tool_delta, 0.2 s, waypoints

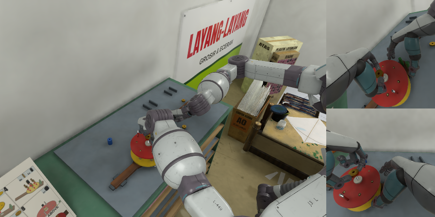R 38 762 738, -35 83 -44, -73 6 69, 100, tips 22 -2 153, 33 118 155, 9 118 154. L -22 723 666, 0 100 0, 53 0 -85, 13, tips 25 -34 133, 26 -80 135, 9 -56 78. Base. Camera 1677, 4 63 78, 100 -7 0

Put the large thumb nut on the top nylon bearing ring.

R500500500500500500501t500500500i500500500m500500500 L500500503500500500487t500497499i501506498m500500500 B500500500
